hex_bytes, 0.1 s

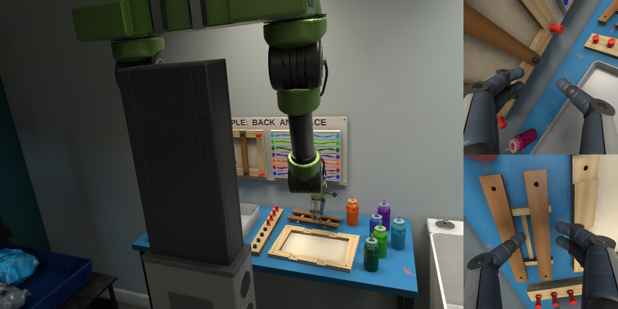R 306 750 1379, -1 100 0, -52 -1 -85, 43, tips 0 -31 146, 12 29 147, -12 29 147. L -46 562 1549, 52 64 56, 14 59 -80, 46, tips 0 32 145, 12 -31 147, -12 -31 147. Base. Camera 805, -3 30 95, 100 10 0

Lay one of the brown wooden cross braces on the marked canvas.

801803854800800800A9C80081B8008007E47FF8007E47FF8008017FB800800800A23800800800800800800800800800800800800
